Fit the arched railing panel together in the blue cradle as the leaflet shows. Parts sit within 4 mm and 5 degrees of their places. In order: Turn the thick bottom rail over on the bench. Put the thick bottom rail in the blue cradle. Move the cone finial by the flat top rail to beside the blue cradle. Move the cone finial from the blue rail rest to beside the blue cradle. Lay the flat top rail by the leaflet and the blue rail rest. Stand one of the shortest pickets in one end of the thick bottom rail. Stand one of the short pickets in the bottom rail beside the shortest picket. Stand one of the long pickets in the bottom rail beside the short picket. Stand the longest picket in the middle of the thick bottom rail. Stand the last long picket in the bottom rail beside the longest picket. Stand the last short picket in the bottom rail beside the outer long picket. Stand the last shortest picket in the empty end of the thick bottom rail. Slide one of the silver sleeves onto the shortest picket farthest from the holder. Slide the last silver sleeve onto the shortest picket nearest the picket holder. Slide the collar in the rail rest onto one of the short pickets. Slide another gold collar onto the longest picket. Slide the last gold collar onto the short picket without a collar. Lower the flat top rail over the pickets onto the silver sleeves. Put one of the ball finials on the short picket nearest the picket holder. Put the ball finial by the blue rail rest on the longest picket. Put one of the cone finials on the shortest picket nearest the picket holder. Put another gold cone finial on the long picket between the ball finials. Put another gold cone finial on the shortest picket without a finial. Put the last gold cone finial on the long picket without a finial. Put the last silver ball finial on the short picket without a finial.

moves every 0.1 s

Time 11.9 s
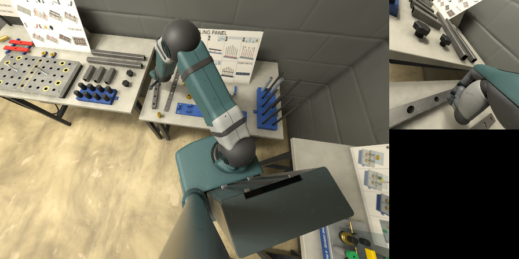C568 R438686405491599508446488583000t521545580i517548625m506543574e491564336

R499498555506508508500
R499498555506509508500
R500500555506508508500
R500501555506508508500
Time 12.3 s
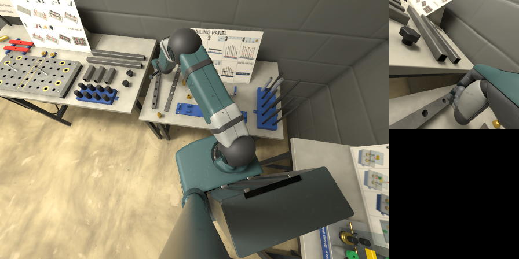C568 R437685428482597517458477588000t521545580i517548625m506543574e492574344

R500502555505508509500
R500502554505508509500
R500502553505508509500
R500504550505507508500
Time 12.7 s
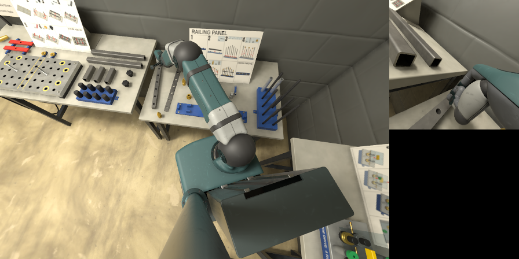C568 R436686449473593524471468590000t521545580i517548625m506543574e494589351

R501507538504505506500
R501509523503503504500
R501506510
hold
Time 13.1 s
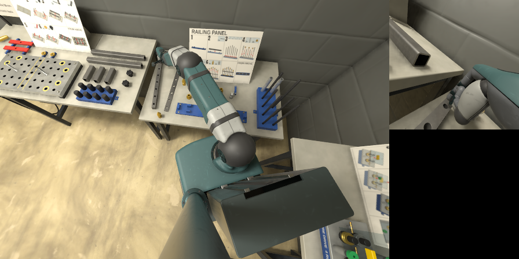C568 R436689458470591528476464590000t521545580i517548625m506543574e495602354

R501500501
hold
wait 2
R501506500
R502512501
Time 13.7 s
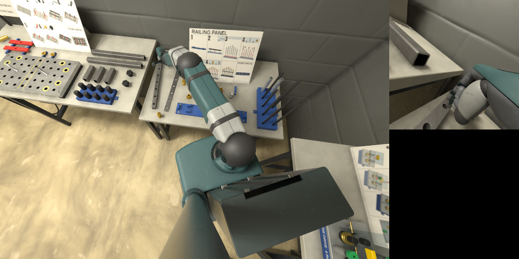C568 R436689458470591529476464590000t521545580i517548625m506543574e495602354

R502515501
R502513500
R501508499
R502505499500500500500
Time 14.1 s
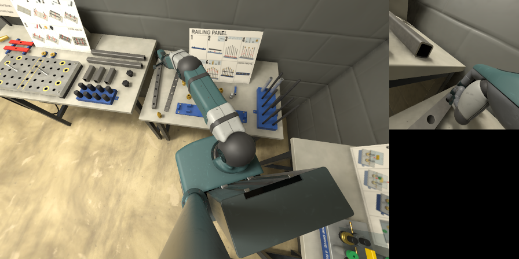C568 R436694459470591529476463590000t521545580i517549625m506543574e495606355

R504505496i500499500
R508505492499501500500
R514505486i500497499
R518503482
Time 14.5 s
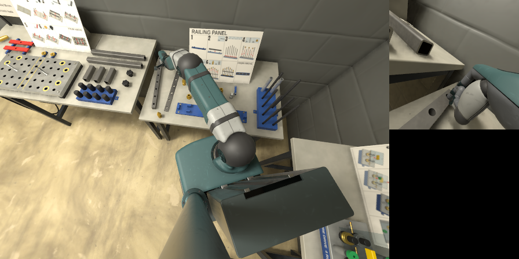C568 R439694456469590530477463590000t521545580i517552626m506543574e495602354

R523503476499501500500
R525503474499502500500i501494498
R526504473i501493498
R524502475499502499500i500497499
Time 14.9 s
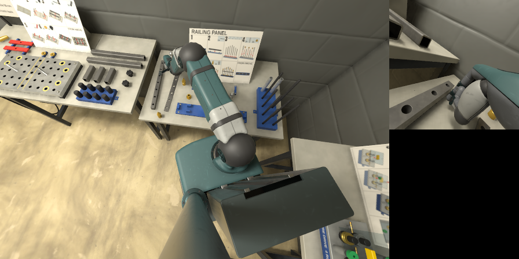C568 R447695447470590530479463590000t521544580i517547624m506543574e498591354

R522499476i500501500
R520499479500501500500i500502501
R515500484500501500500
R510501489
